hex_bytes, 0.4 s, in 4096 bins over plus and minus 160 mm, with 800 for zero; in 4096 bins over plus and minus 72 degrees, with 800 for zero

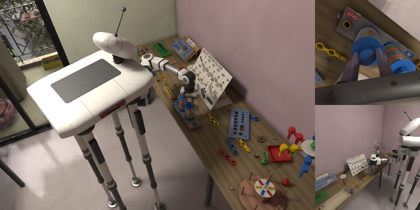R 106 1170 1179, 1 100 0, -93 0 36, 33. Base. Camera 1334, -7 70 71, 100 10 0

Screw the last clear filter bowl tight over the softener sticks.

8018008058047FBD6DCD7800800800
